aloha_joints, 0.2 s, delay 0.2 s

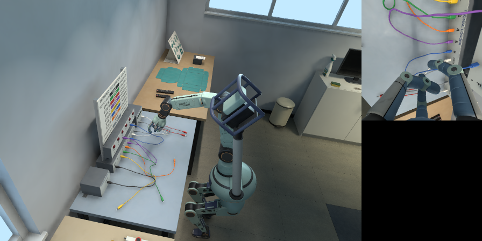R joints 6 -2 103 5 49 28, 479 -34 166, 30 2 -95, 77 -60 23, 32, tips 0 27 107, 20 11 146, -19 11 147. Torso joints 104. Base. Camera 212 1174 1236, 6 -79 -61, -98 -16 10
[0.105, -0.033, 1.798, 0.095, 0.860, 0.488, 0.23, 0.000, 0.027, 0.107, 0.020, 0.011, 0.146, -0.019, 0.011, 0.147, 0.104, 0.000, 0.000, 0.000]

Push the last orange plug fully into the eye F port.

[-0.172, -0.122, 2.011, -0.320, 0.906, 1.345, 0.22, 0.000, 0.027, 0.107, 0.020, 0.011, 0.147, -0.019, 0.011, 0.147, 0.104, 0.000, 0.000, 0.000]
